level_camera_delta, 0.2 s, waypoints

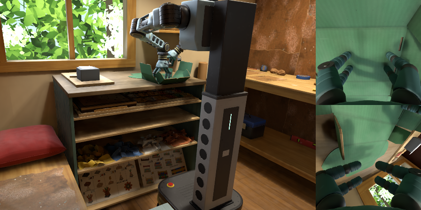R 48 234 1828, -70 71 -7, -50 -56 -66, 25, tips 19 -20 109, 19 20 109, -19 20 109, -19 -21 109. L 39 313 1640, 0 100 0, -83 0 -56, 76, tips 19 46 131, 19 -46 131, -19 -46 131, -19 46 131. Base. Camera 1180, 1 29 96, 100 -4 0

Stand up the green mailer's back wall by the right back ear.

R499502500500500500500t500500500i500500500m500500500r500501500 L499511498500500500499t500497501i500498501m500502500r500504500 B500500500
